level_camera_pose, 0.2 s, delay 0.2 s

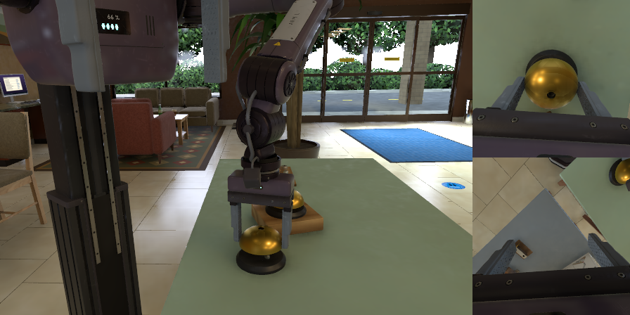R -57 2 266, 0 100 0, 63 0 78, 110. L 40 304 551, 0 100 0, -95 0 31, 80. Base. Camera 352, -1 26 96, 100 2 0
R486500316500600500563500578110 L510576388500600500405500531080 B500500500

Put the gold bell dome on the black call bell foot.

L510579388500600500405500531070
